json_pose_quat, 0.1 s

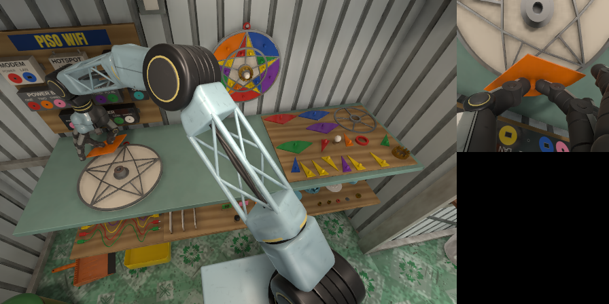R 704 565 105, 7 4 -100, -42 91 1, 6, tips 0 -16 175, 30 94 176, 0 13 178, -30 94 176. Base. Camera 17 189 723, 65 -13 -75, -19 -98 0
{"arm": {"position": [0.704, 0.565, 0.105], "rotation": [0.038, -0.214, 0.976, 0.012], "gripper": 0.006, "thumb": [0.000, -0.016, 0.175], "index": [0.030, 0.094, 0.176], "middle": [0.000, 0.013, 0.178], "ring": [-0.030, 0.094, 0.176]}, "base": [0.000, 0.000, 0.000]}

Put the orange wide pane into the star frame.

{"arm": {"position": [0.704, 0.598, 0.084], "rotation": [0.040, -0.213, 0.976, 0.016], "gripper": 0.000, "thumb": [0.000, -0.002, 0.169], "middle": [0.000, -0.010, 0.167]}}
